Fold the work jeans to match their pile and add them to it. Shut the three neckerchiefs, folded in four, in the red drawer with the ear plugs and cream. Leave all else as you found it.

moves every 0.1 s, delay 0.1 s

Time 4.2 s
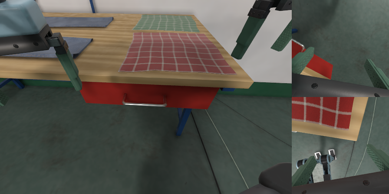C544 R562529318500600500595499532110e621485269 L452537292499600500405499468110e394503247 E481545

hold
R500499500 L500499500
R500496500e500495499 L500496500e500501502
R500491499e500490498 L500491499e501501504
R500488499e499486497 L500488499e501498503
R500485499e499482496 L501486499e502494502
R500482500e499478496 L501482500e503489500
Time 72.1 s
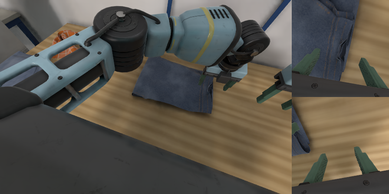C557 R599583299500600500594500466059e632544232 L567597330509599510594495466085e487535310 E520558

L498480501
L494482503499500500500
L485487506498501499500
L474491510498501498500
L464490515497500498500e460489522
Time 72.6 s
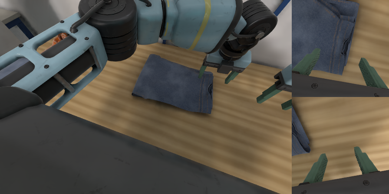C557 R599583299500600500594500466059e632544232 L561588333511599508594493466085e479531315 E520558

L458489517497500498500
L457490518497500498500
L456493518496500498500
L456493518496500497500
L456496518496501497500
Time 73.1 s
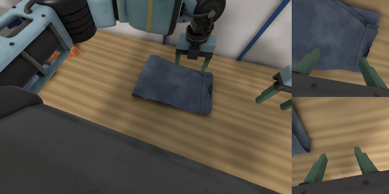C557 R599584299500600500594500466059e633544232 L537584342516599503593486466085e453528325 E520558

L457498518496501497500
L457500518496500497500
L456503518496500497500
L456506518496500497500
L458508518496500497500
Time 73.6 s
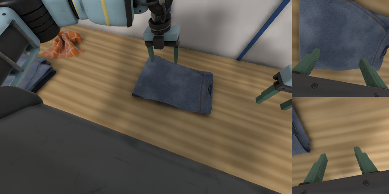C557 R599583299500600500594500466059e633544232 L513585352522597495592478467085e429532327 E520558

L461510516497500497500
L466512514497501497500
L474511511498501497500
L482509508498500498500
L489505504
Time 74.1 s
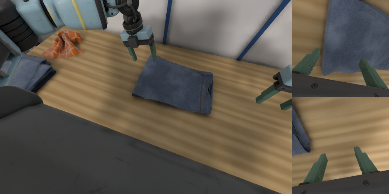C557 R599583299500600500594500466059e633544232 L496590359527596490590471467085e415538325 E520558

L495502502
hold
hold
L502509499500500501500e502499501
L504519499501500502500
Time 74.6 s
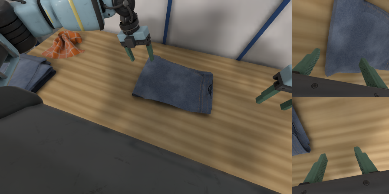C557 R599583299500600500594500466059e633544232 L495592359527596490590471467085e415537325 E520558

L505524498501500502500
L506522498501500502500
L505524498501500502500
L505524498501500502500
L504525498501500503500
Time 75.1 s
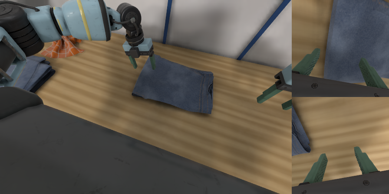C557 R599582299500600500594500466059e632544232 L498604358523597491591475467085e419542326 E520558

L504523499
L504518499501500502500
L503513499
L502508499
L501507499
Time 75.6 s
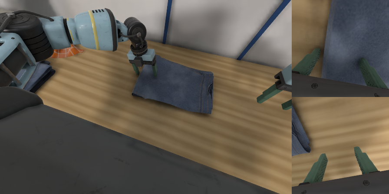C557 R599582299500600500594500466059e632544232 L500613357520598493592479467085e422545326 E520558

hold
hold
L503501499499500498473
L506501498498500495500
L507501498498500494500
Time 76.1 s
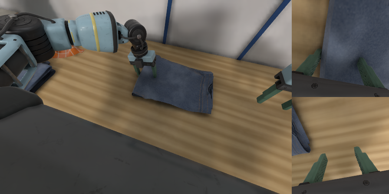C557 R599582299500600500594500466059e632544232 L501614356523597491591475467063e422547326 E520558

L506500498498499494500
L504501498498499496497
L502501499499500498490
hold
L500501500500500500509
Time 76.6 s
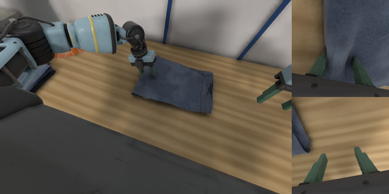C557 R599582299500600500594500466059e632544232 L503614356529595489589469468049e421548326 E520558

L500501500
hold
hold
hold
L502502499499500496490
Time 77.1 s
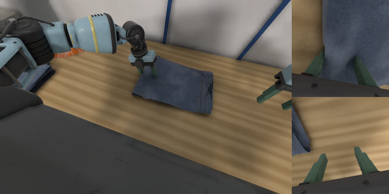C557 R599582299500600500594500466059e632544232 L503614356529595490589469468058e421548326 E520558

L504501499497500492490
L507501498496500490490
L508501498497500491490
L507502497498500494490
hold
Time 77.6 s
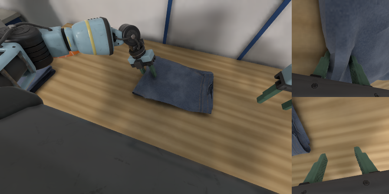C557 R599582299500600500594500466059e632544232 L505613355542589485584455470037e417552324 E520558

hold
hold
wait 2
L504500498497501493490
L507499497495501487490
L505499498496500490490
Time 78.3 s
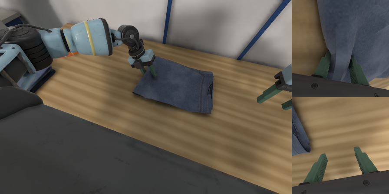C557 R599582299500600500594500466059e632544232 L506613355548586483581448471029e415555324 E520558

L502501499498500496490
L502501500500500499490
L501501500500500500490
L501501500500500500490
L501502500500500500490
